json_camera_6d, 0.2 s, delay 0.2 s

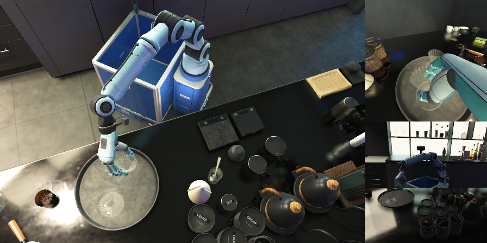R -222 176 1039, 47 57 67, -40 82 -41, 44, tips 18 24 148, 25 86 150, 5 86 149, -15 81 145, -33 83 130. Camera 1120, 4 -44 -90
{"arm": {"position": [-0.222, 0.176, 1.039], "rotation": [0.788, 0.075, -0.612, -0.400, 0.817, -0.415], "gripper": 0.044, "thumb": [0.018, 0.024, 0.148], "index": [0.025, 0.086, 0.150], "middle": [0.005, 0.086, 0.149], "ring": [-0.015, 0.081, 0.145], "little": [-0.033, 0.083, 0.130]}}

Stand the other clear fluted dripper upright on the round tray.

{"arm": {"position": [-0.225, 0.183, 1.055], "rotation": [0.624, -0.082, -0.777, -0.407, 0.815, -0.412], "gripper": 0.029, "thumb": [0.019, 0.041, 0.145], "index": [0.024, 0.074, 0.147], "middle": [0.005, 0.082, 0.148], "ring": [-0.015, 0.081, 0.145], "little": [-0.033, 0.083, 0.130]}}
